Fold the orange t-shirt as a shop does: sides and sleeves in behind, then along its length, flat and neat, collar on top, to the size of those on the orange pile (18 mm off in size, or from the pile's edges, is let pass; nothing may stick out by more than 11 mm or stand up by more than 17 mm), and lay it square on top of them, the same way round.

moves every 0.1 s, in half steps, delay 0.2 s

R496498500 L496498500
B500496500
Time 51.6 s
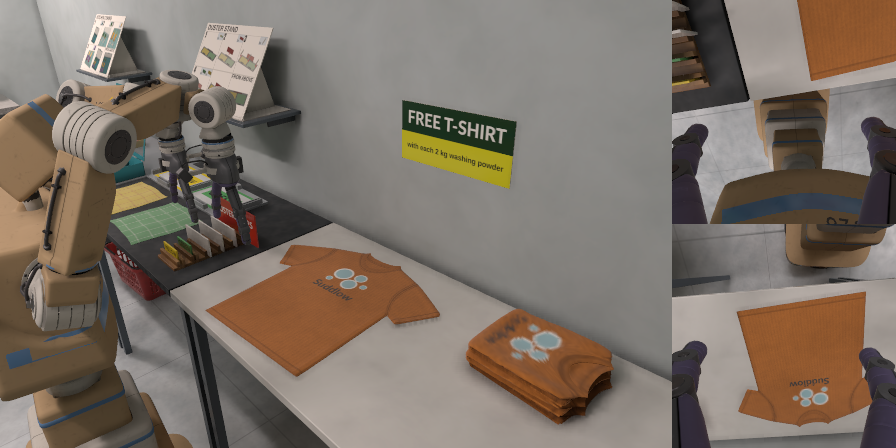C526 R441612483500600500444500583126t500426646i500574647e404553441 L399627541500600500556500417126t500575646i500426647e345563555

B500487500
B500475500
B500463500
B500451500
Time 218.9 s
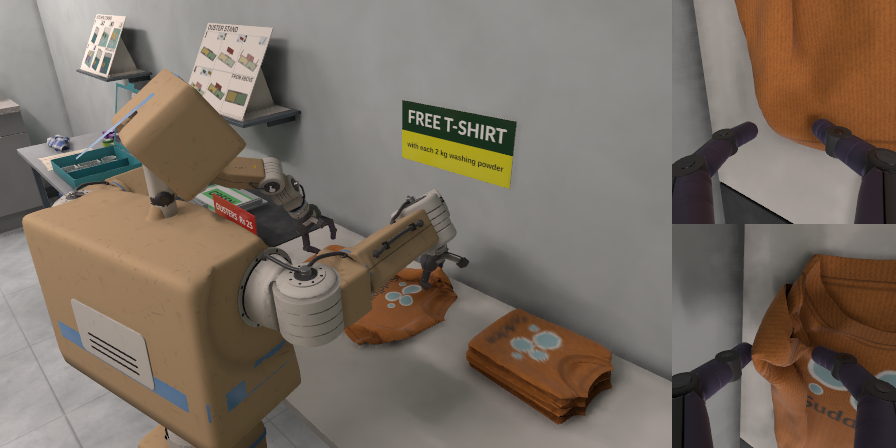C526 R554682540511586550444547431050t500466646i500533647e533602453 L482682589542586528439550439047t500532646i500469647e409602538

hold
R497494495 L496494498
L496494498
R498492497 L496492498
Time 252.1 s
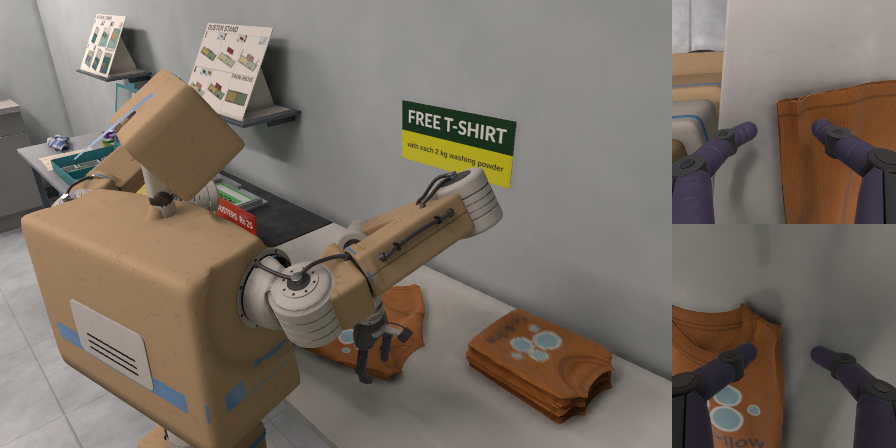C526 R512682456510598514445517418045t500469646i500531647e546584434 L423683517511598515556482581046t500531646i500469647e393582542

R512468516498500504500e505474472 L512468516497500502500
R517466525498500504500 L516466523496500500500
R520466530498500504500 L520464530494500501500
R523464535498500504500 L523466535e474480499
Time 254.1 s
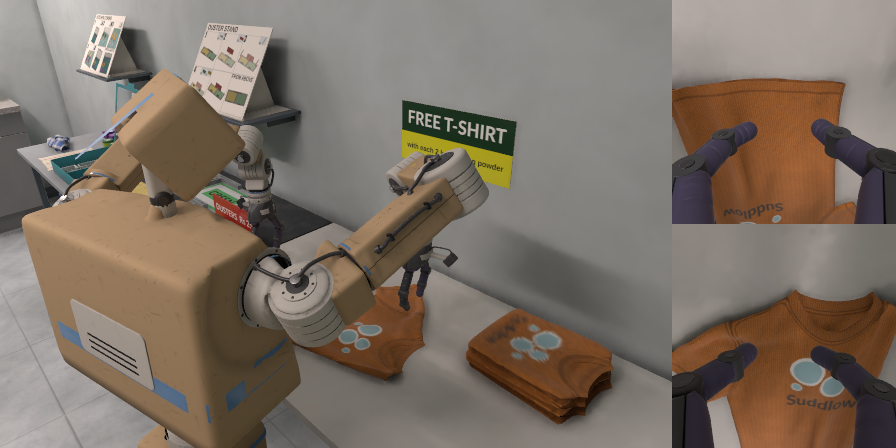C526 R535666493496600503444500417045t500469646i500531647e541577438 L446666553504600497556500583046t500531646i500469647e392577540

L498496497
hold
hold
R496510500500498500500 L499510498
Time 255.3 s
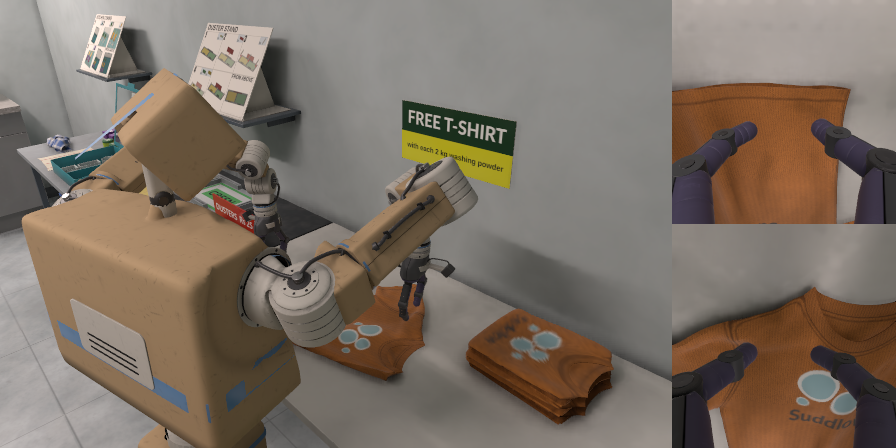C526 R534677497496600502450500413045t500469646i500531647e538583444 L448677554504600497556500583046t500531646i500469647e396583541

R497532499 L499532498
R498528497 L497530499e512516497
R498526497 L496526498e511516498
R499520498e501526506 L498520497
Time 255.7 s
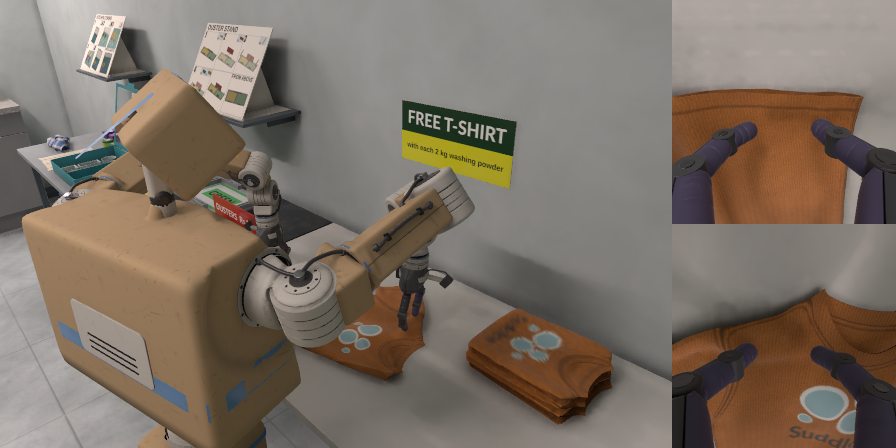C526 R534685497495600502451499413045t500469646i500531647e538588446 L449685554504600497556500583046t500531646i500469647e398588542

R497518499e501528506 L499518498
R499516498 L499516498
R499512498 L499510498
L498506497
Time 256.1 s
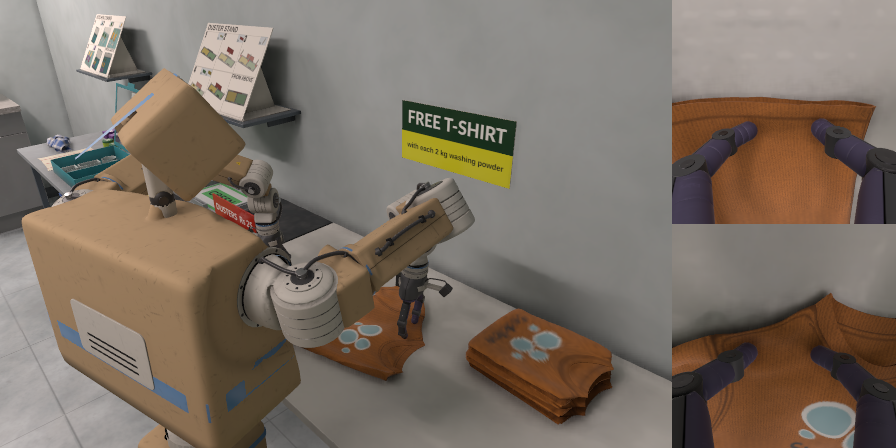C526 R534690497495600502451499413045t500469646i500531647e538593447 L448690553504600497556500583046t500531646i500469647e399591542

hold
hold
R497506495t500505500i500494500 L498506497t500494500i500505500
R495506491t500511500i500488500 L496506493t500489500i500511500
R494506490 L495506491t500494500i500505501
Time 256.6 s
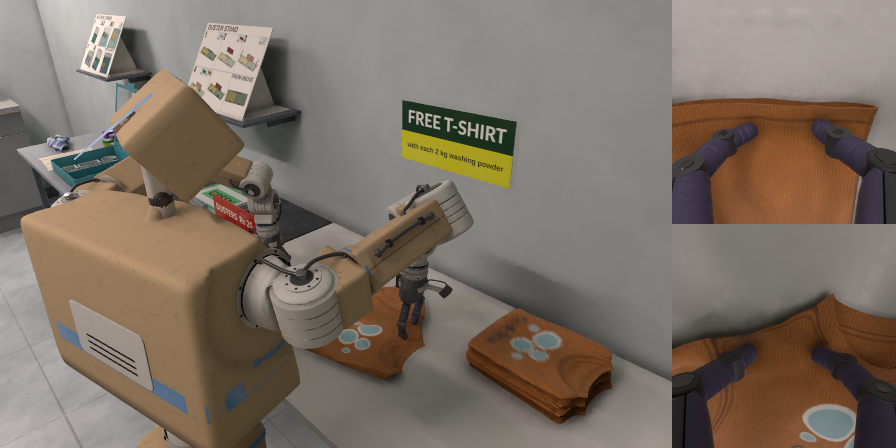C526 R534690497496600502451500413045t500470646i500531646e538594447 L448690553504600497556500583045t500531646i500470646e399592542

R494506490t500510497i500485496 L493506492t500490497i500516496
R494506490t500520492i500470487 L493506492t500480492i500530488
R494506490t500527488i500463480 L493506492t500472488i500539480
R494502490t500520492i500472486 L492502491t500477490i500531484
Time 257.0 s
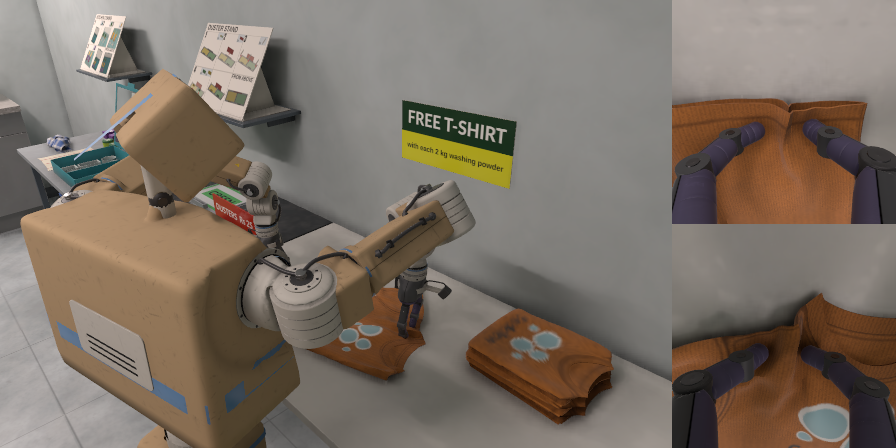C526 R533690496496600503451500413024t500480645i500520646e539594446 L448690552505600498556499583030t500523645i500477645e398592542

R493498488t500512496i500483493 L492496491t500485495i500519492
Rt500507499i500490498 Lt500491498i500513496
Rt500504500i500495500 Lt500495500i500507499
Rt500502501i500498501 L498500497t500496500i500504500
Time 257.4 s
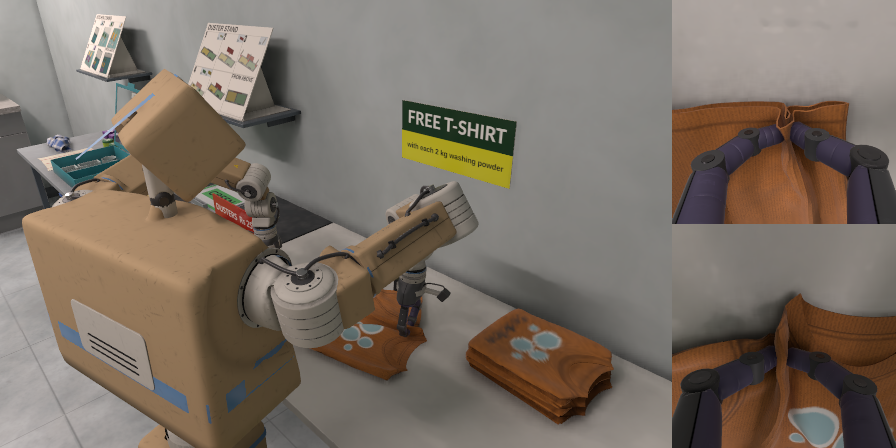C526 R532691495496600502451500413001t500489642i500507641e540594445 L447691551505600498556499583000t500511641i500494640e397592543

Rt500501501i500500501 Lt500498501i500501501
Ri500501501 Lt500499500i500500501
Rt500509497i500489495 Lt500491496i500512495
Rt500518491i500476486 Lt500481491i500525486
Rt500523487i500468480 Lt500477487i500531480
Rt500523487
hold
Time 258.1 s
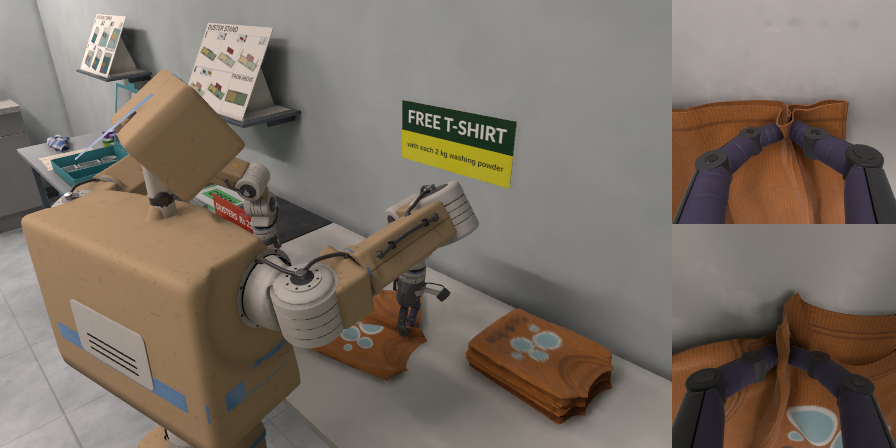C526 R532690495496600503451500413001t500490644i500508643e540593445 L447691551505600498556499583000t500510644i500494643e397592543

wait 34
R497492490 L496492493498500501500
R496480486498502501500 L495482491498500504500
R498470485496506500500 L494474490498500504500
R495466484496506500500 L494468490498500504500
R494464482496506500500 L491466489
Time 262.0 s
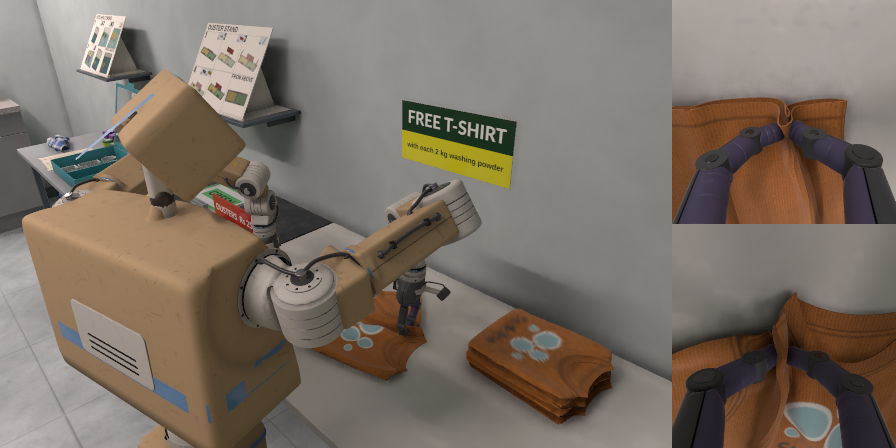C526 R532688494495600502450499413001t500490644i500507643e541592444 L446689550503600497556501583000t500510643i500494643e397591543

R496460481497506502500 L490466487498500504500
R495462480495504503500 L489466485496500505500
R492460479494504501500 L489466485496500505500
R491460477494504501500 L488466484497500502500
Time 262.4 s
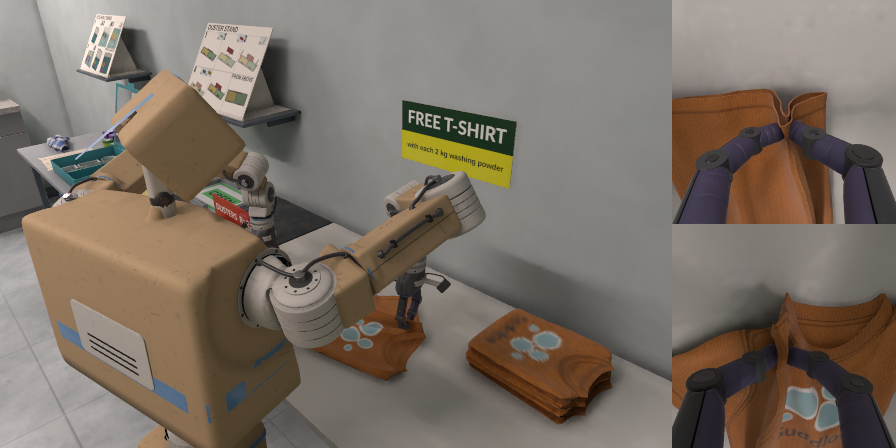C526 R531681490495600499446497416001t500490644i500507643e542588442 L445683548501600495556503583000t500510643i500494643e396587542

R490460476494504501500 L487466482495500503500
R488460475495504503500 L486464480496500505500
R487460473495502503500 L485466479496500505500
R485460470495502503500 L484464477495502503500
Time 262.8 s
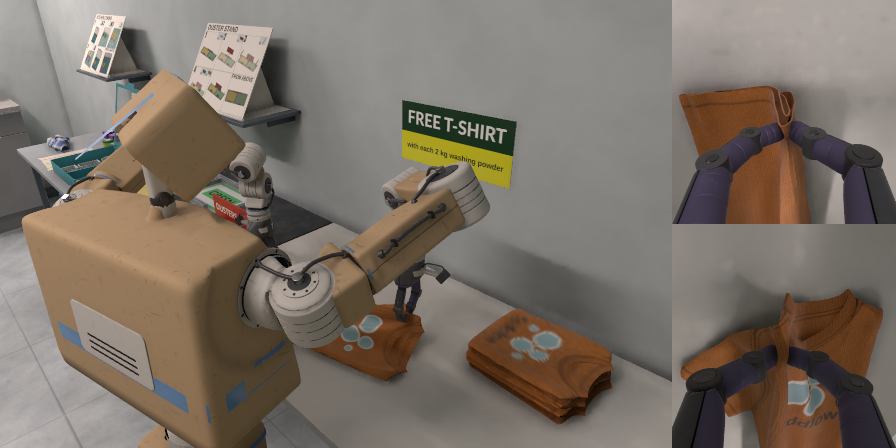C526 R530673486494600496444493417001t500490644i500507643e542583439 L443676545499600492556507583000t500510643i500494643e394582542

R482460469493500504500 L483466475493502504500
R481460467493500504500e494470490 L479466473493500504500
R480460465493502504500e491460484 L478466471493500504500
R479462464493502504500e493466483 L477468469493502504500
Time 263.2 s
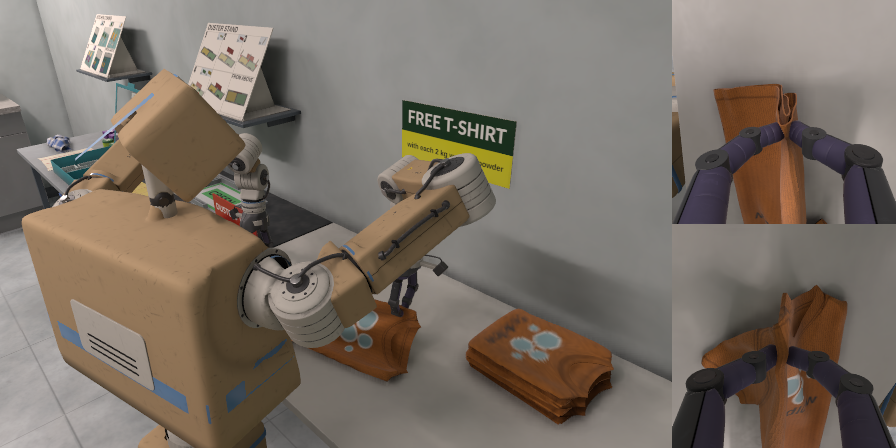C526 R527665480491599492444488418001t500490644i500507643e543578435 L439669540496599489557511582000t500510643i500494643e392578541

R479464464493500504500 L477470469494502506500
R478466466493500504500 L480470470495502503500
R478468466493502504500e496478486 L481474472493502504500e494482494
R479470468493502504500e494474485 L482478473493502504500
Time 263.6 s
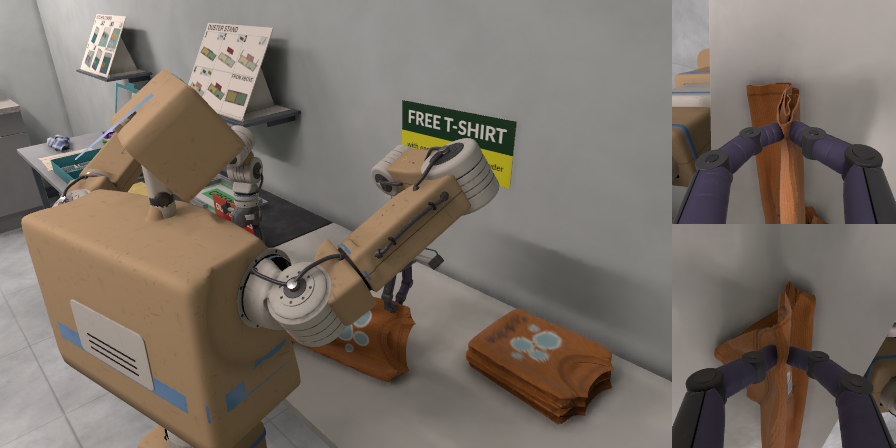C526 R522658472489599488444484419001t500490644i500507643e542571430 L435662534494599485557516581000t500510643i500494643e388574541

R480472470e494476485 L483480475495502503500
R480476470495502503500e496484486 L481480476495502503500
R479476473495502503500 L482482478495502503500
R482478473495502503500 L485484479495502503500
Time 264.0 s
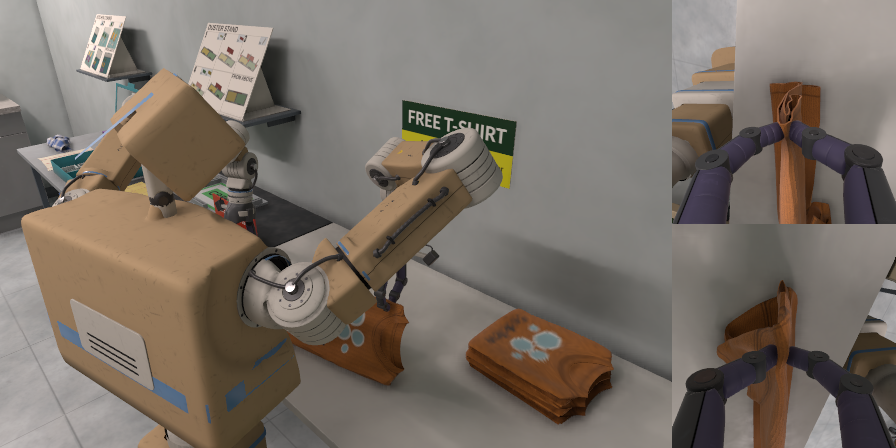C526 R518652466487598485443480420001t500490644i500507643e542566426 L432658529491598481558520579000t500510643i500494643e386571540

R482480473495502503500 L486486480
R483482475495500503500 L486488480497502502500
R481484476495502503500 L487488482497502502500
R482486478 L488488484497502502500
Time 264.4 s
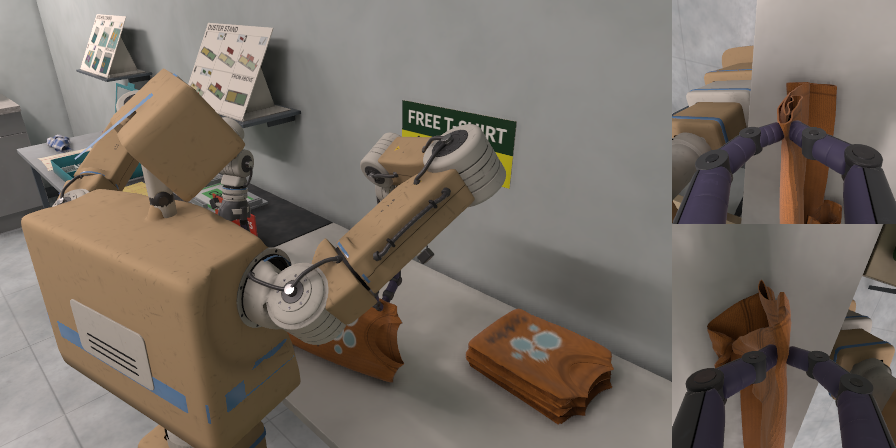C526 R515648461484597482442476422001t500490644i500507643e542564423 L429655525490597479558523578000t500510643i500494643e384569540

R485486479497502502500 L488490484497502502500
R487488482 L489492485497502502500
R486490485497500502500 L490494487
R490492490
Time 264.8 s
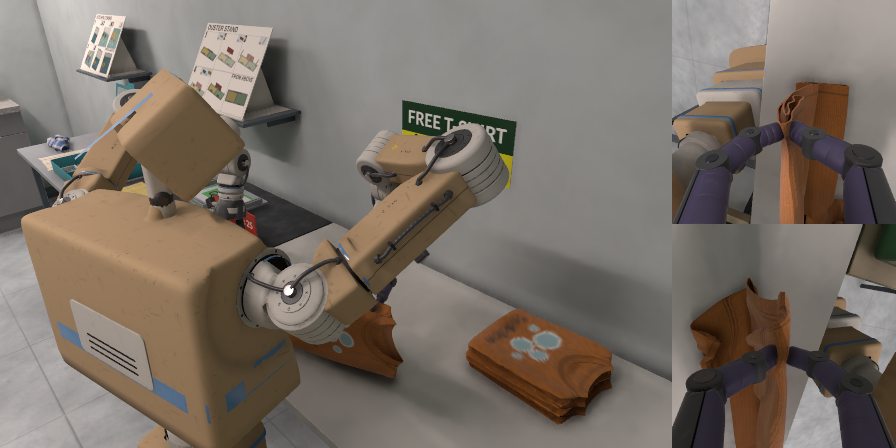C526 R512646457483596480442473423001t500490644i500507643e542563420 L427653521488596477559526576000t500510643i500494643e382569539

L497498495498500501500
hold
hold
hold
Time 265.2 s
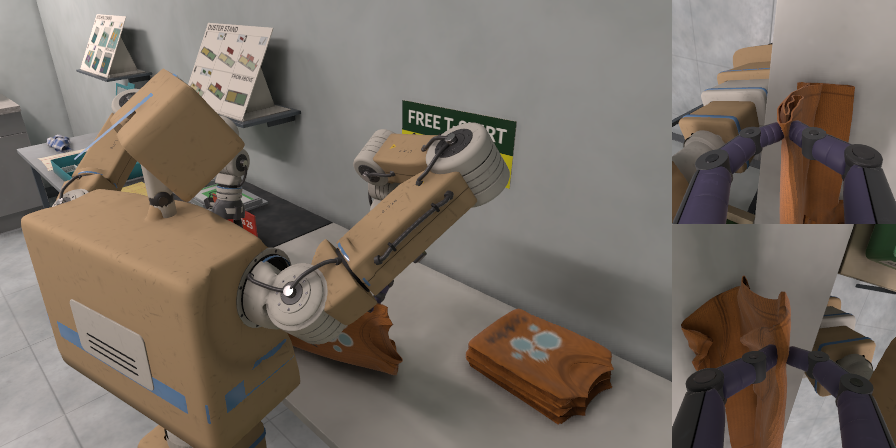C526 R510645455482596479442472423001t500490644i500507643e542563420 L426653520487596475559527576000t500510643i500494643e382569540

hold
R499498498
hold
hold
hold
hold
hold
hold
hold
hold
hold
hold
hold
hold
hold
hold
hold
hold
hold
hold
hold
hold
hold
hold
hold
hold
hold
hold
hold
hold
hold
hold
hold
hold
hold
Rt500524487
hold
hold
Ri500469480
Rt500524486
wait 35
R495502491500502500500 L495500496500502500500
R489508485498504501500 L493502492
R488510484 L493502492498502501500
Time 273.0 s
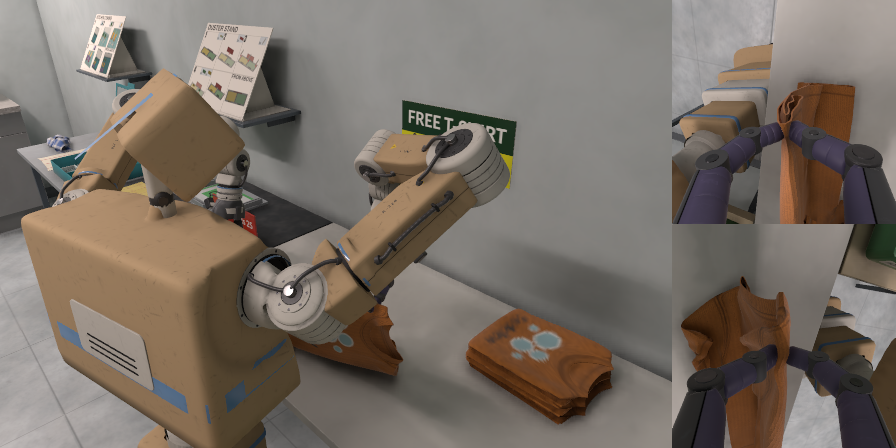C526 R510645455482596478442472423000t500490644i500507643e542563420 L426653520487596475559527576000t500510643i500494643e382569540

R490510487 L496502493
R494510490498500501500 L497502495498502501500
R496510493 L495502496
R497508495 L495502496
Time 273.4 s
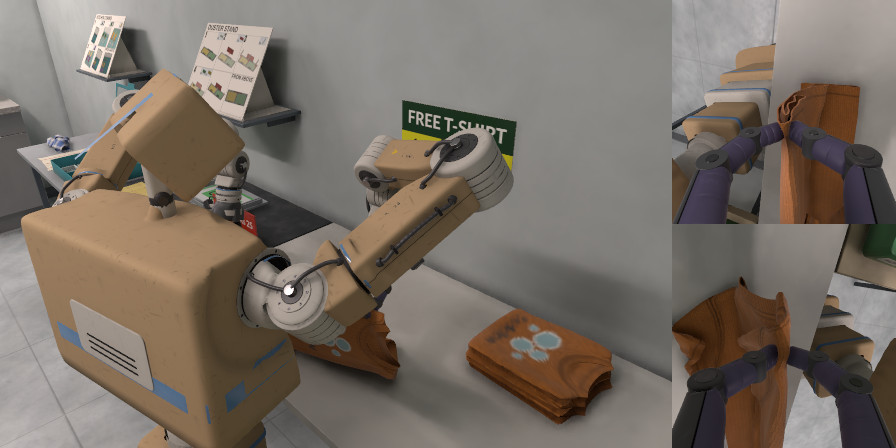C526 R509647453481596478441471425000t500490644i500507643e544565419 L425654519486596475560528575000t500510643i500494643e382569540

R496506498 L498504497
R501506502 L500504500
R506506506 L502502503500498500500
R510504513502498499500 L503502505502496499500
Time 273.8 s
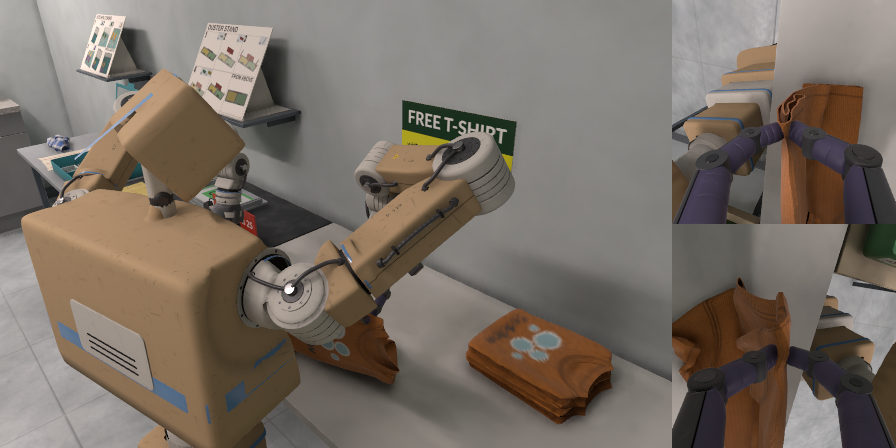C526 R508649452481595477441470425000t500490644i500507643e544566419 L425655518486596474560529574000t500510643i500494643e382570540

R513504518503496498500 L504502507503496498500
R515504521503496498500 L504502511503496498500
R516504523503496498500 L507502512504496500500
R517504525505496497500 L507504512504496500500
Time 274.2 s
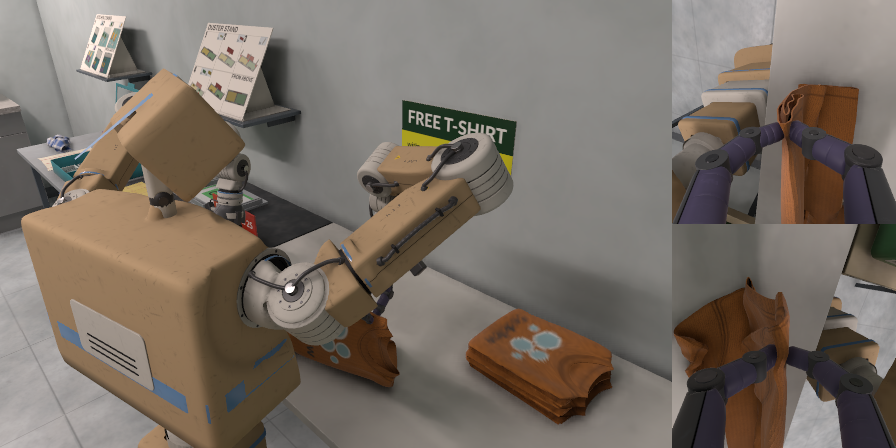C526 R510651455481596478442471424000t500490644i500507643e544567421 L426656520487596475559528576000t500510643i500494643e382570540

R516506523 L507506512
R515510521505498497500 L507508512503498498500
R515514521505498497500 L508510514505498497500
R515516521505498497500e496504516 L509512516505498497500
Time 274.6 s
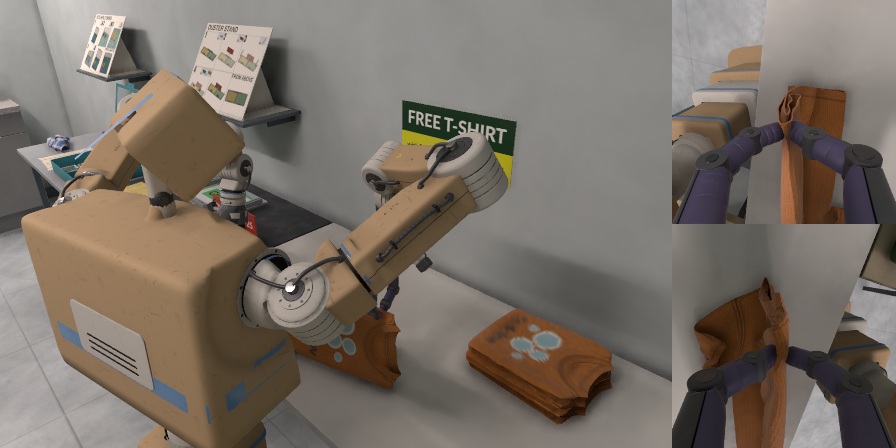C526 R514653460483596480444474422000t500490644i500507643e543567424 L428657523488597477557526578000t500510643i500494643e384571540

R515518521505498497500e494506517 L512514516505498497500
R515522521e497510518 L513518518
R514524520505500497500 L510518517503498498500
R514522520505498497500 L510518517505498497500
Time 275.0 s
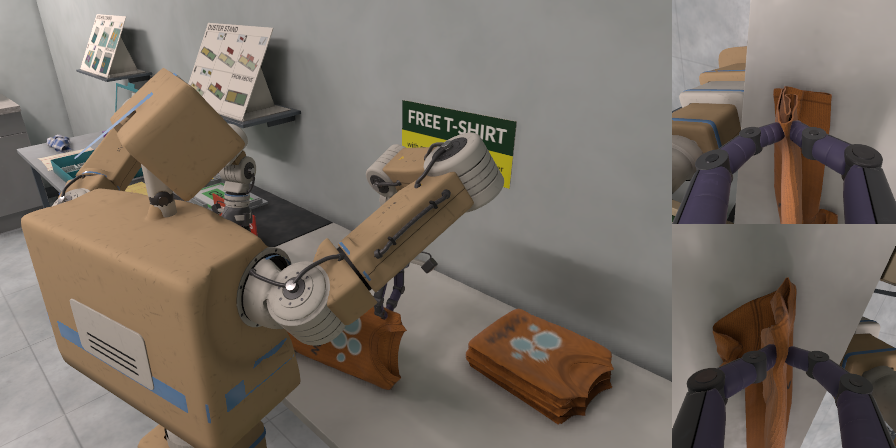C526 R518656465485597482444477420000t500490644i500507643e543568427 L430660526490597480556522579000t500510643i500494643e385573541

R512522521505498497500 L509518516505498497500
R511524519505498497500 L509518516505498497500
R514526520 L510520517
R513524518505500497500 L511520515503500498500
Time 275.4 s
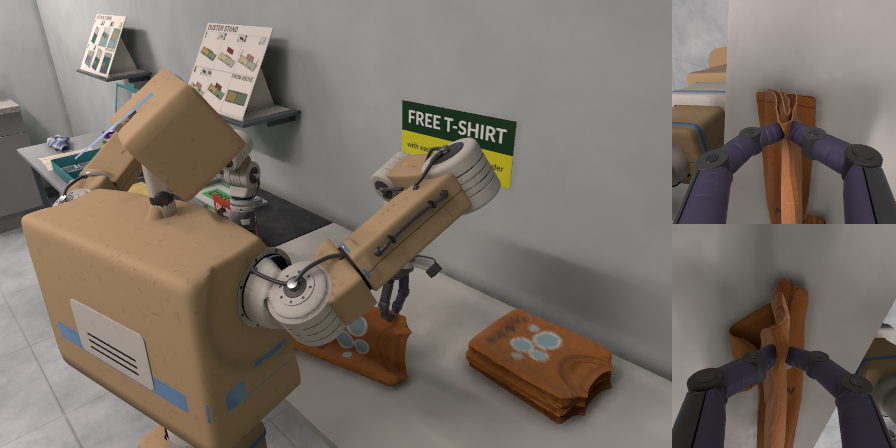C526 R521662470486598485445480419000t500490644i500507643e542571431 L433665530491598482556520581000t500510643i500494643e388575541

R513524518505500497500 L510520513505500497500
R512524516505498497500 L507520512505498497500
R511524515 L507520512505498497500
R507522512505500497500 L507518512
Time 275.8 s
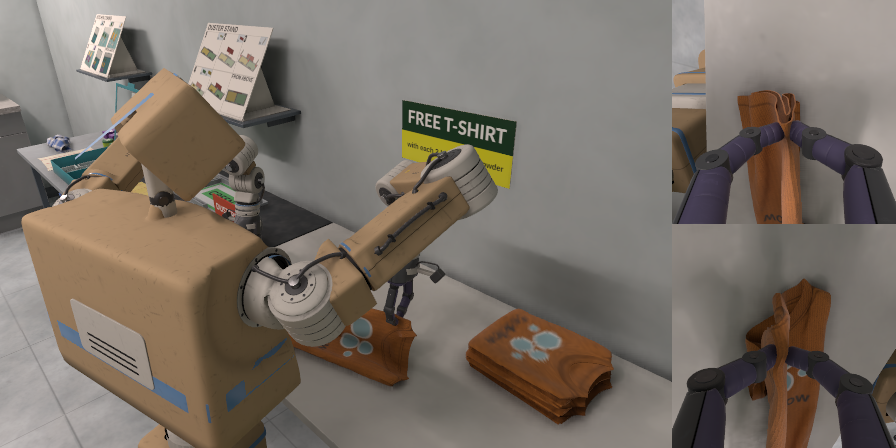C526 R524668474488599488445483418000t500490644i500507643e543575434 L435670534493599485556517581000t500510643i500494643e390578542

R506520510 L506518510502500496500
R506518510505500497500 L505518509504500495500
R506518510 L506518510
R507516512505500497500 L507516512503500498500
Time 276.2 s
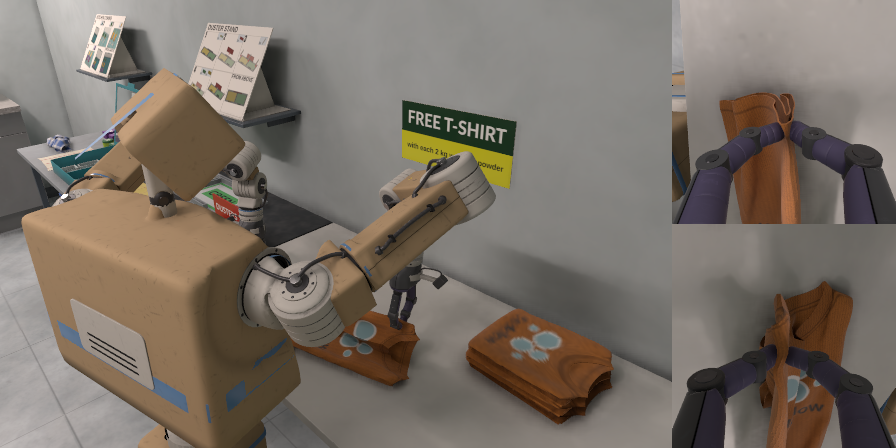C526 R526673478490599490445486417000t500490644i500507643e543578436 L437674537495599487555514582000t500510643i500494643e391581542

R510514513 L507516512503500498500
R510514513502500496500 L508514514505500497500
R510514513502500496500 L509512516
R510512513503500498500 L508512514503500498500
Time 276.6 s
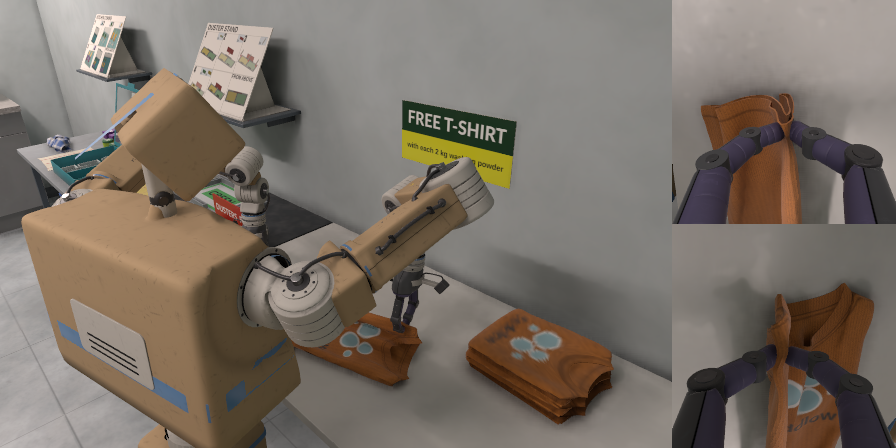C526 R528677480491599493445489417000t500490644i500507643e543581437 L439678540496599489555511582000t500510643i500494643e393584543

R510512513503500498500 L508512514
R508512514503500498500 L510512513503500498500
R507512512503500498500e498526513 L510512513
R507512512 L507510512503498498500
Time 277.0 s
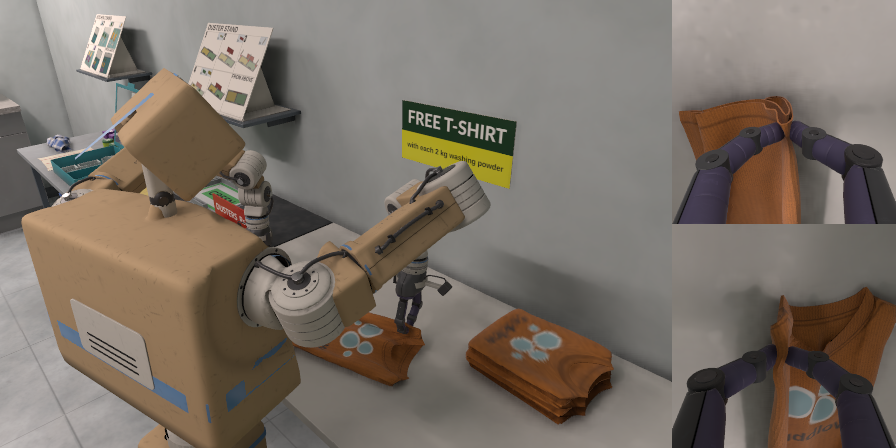C526 R531680484493600494445491417000t500490644i500507643e542583439 L441681543497600491556509583000t500510643i500494643e395586543

R509512511503500498500 L506510510503498498500
R506510510503500498500 L506510510503500498500
R506510510 L506510510
R505512509503500498500 L506508510501500497500
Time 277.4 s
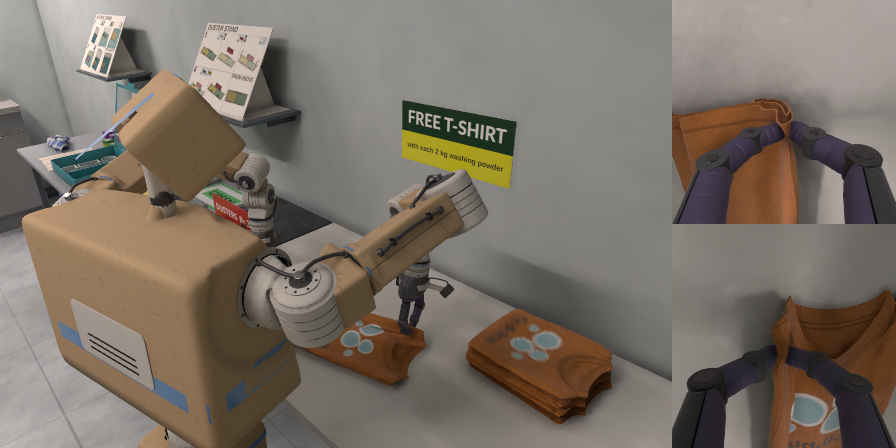C526 R533684487493600496445493417000t500490644i500507643e542587441 L444684546499600493555507583000t500510643i500494643e396588543

R505510509 L505508509
R503504505 L502504503502500499500
hold
L497496499502500499500
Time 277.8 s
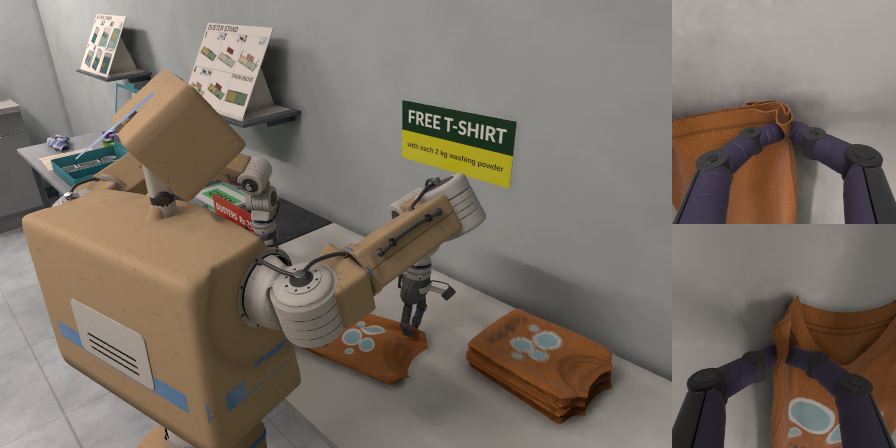C526 R534686489494600498445495417000t500490644i500507643e541589442 L445687548500600493555506583000t500510643i500494643e398590542

hold
hold
hold
hold
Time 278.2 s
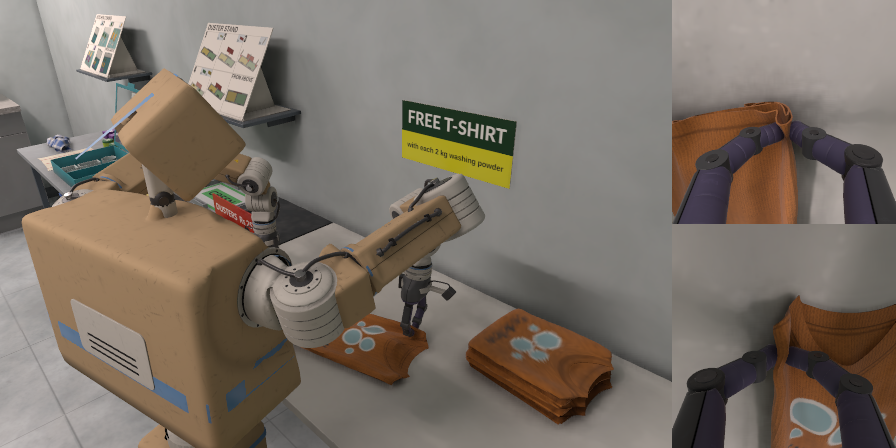C526 R534687490495600498445495417000t500490644i500507643e541589443 L445687549500600494555505583000t500510643i500494643e398590542

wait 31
R500498500 L500498500
R501498502 L502498503
R502498503 L503500505
R505498504502502499500 L504500507502500499500
R506498506 L505498509
R504498507 L504498507502502499500
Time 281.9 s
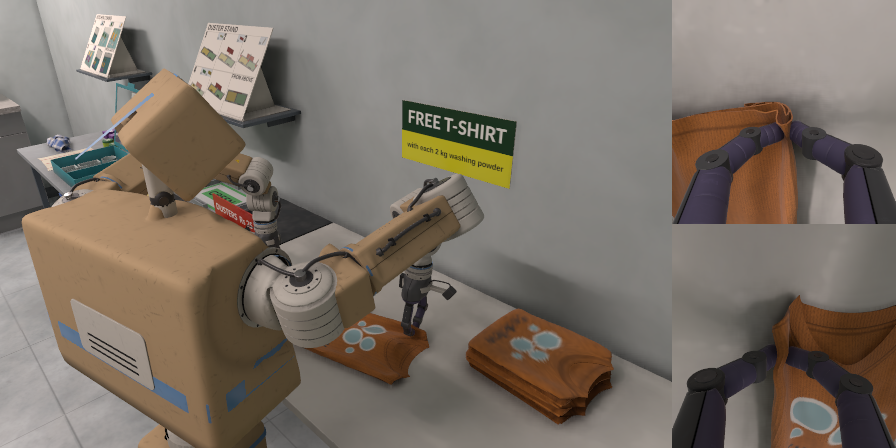C526 R535687490495600498445495417000t500490644i500507643e541590443 L446687550500600494555505583000t500510643i500494643e399590542

R502500503501500497500 L504498507502502499500
R501500502 L503498505
R501498502 L499498503502500499500
hold
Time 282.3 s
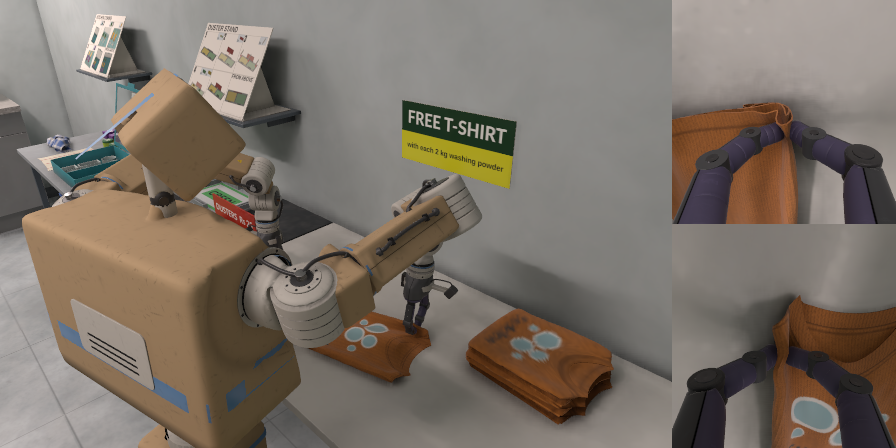C526 R536687492495600499444496417000t500490644i500507643e540590444 L447687552501600495556504583000t500510644i500494643e400591542

hold
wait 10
R500496500t500523487i500471482 L500498500t500479488i500528482
R501496502t500510494i500485492 L502496503t500491495i500514492
R502496503t500489500i500510501 L502496503t500511501i500489502
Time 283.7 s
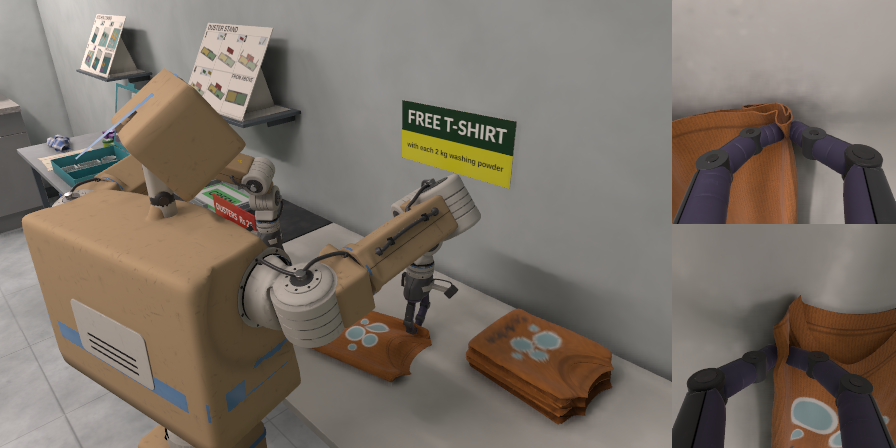C526 R536687492496600499444497417000t500490644i500507643e540590444 L448688552501600496556503583000t500510644i500494643e400591542

R502496503t500478502i500525504 L502496503t500522503i500475504
R502496503t500476502i500529504 L502496503t500524503i500471504
R501496502t500484502i500522503 L502496503t500516502i500478503
R499496503t500495500i500509500 L501496502t500505500i500491500
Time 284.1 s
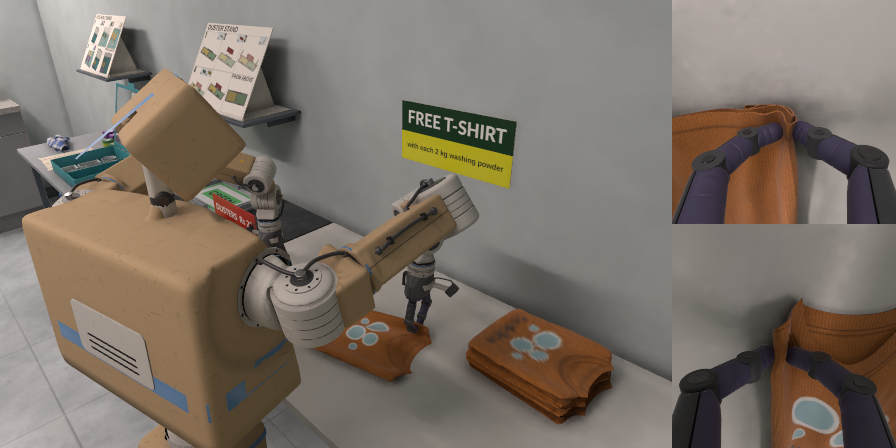C526 R537687493496600499444497417015t500482644i500513644e539590445 L448687553501600496556503583015t500518644i500487644e401591541

R500494504i500501500 L501496502
R502494503e499510505 L501494502i500501500
R501492502e500514504 L499494503
R500494500e499510505 L498492501
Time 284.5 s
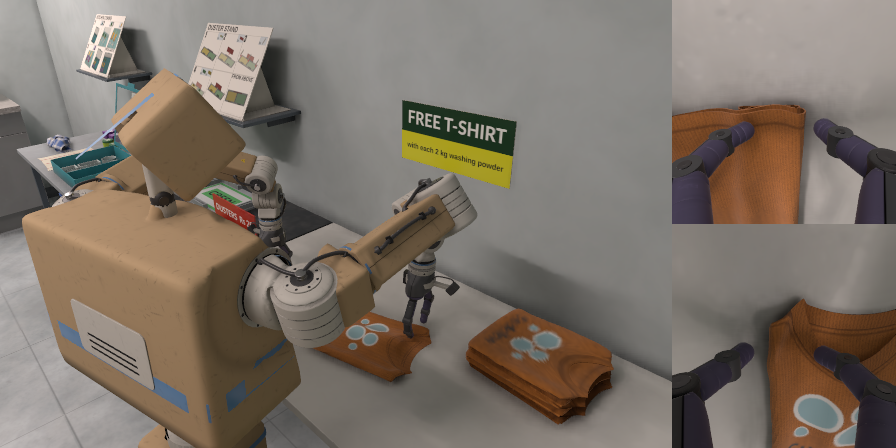C526 R538687495496600499444497417050t500466646i500533647e539590446 L449687554501600496556503583050t500533646i500467647e402591541

R500492500e498500504 L500492500
R500490500 L500490500e507496496
R500486500500498500500 L500486500e509488492
R498478501502496499500 L500478500e506486494
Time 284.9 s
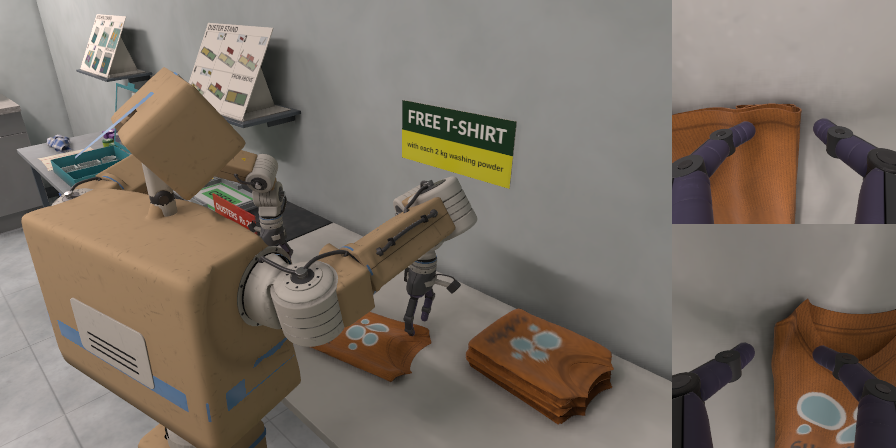C526 R538686495496600499444497417049t500467646i500533647e539591446 L450686555501600496556503583049t500533646i500468647e402591541

R499476498500494500500 L496478498
R500470500500492500500 L498470501
R499472498500490500500 L500472500
R497474499500490500500 L499472498
